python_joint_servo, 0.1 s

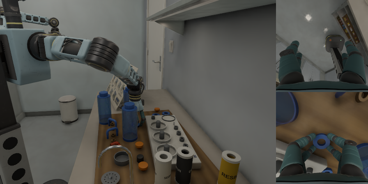R joints 89 95 -121 108 79 -59 -51, 330 -464 22, 0 0 -100, 38 93 0, 26, tips 19 -22 130, 19 20 130, -19 20 130, -19 -24 131. L joints -23 130 27 103 -55 81 -63, 447 319 325, 0 0 -100, 0 -100 0, 112, tips 19 66 131, 19 -66 131, -19 -66 131, -19 66 131. Torso joints 749. Base. Camera -353 -934 470, 79 52 -32, 55 -83 0
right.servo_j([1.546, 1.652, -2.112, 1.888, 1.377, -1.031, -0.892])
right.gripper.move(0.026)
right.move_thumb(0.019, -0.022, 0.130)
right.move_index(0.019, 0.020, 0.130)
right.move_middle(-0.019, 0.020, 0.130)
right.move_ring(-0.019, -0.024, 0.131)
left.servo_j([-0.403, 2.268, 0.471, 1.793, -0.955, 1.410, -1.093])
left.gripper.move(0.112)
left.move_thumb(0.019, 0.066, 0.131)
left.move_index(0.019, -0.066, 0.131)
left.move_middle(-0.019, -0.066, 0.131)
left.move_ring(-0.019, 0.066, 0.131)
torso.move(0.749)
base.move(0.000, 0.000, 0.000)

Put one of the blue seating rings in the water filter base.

right.servo_j([1.545, 1.650, -2.114, 1.885, 1.383, -1.028, -0.896])
right.gripper.move(0.011)
right.move_thumb(0.019, -0.013, 0.128)
right.move_index(0.019, 0.006, 0.125)
right.move_middle(-0.019, 0.007, 0.126)
right.move_ring(-0.019, -0.007, 0.126)
left.servo_j([-0.404, 2.269, 0.471, 1.792, -0.955, 1.411, -1.093])
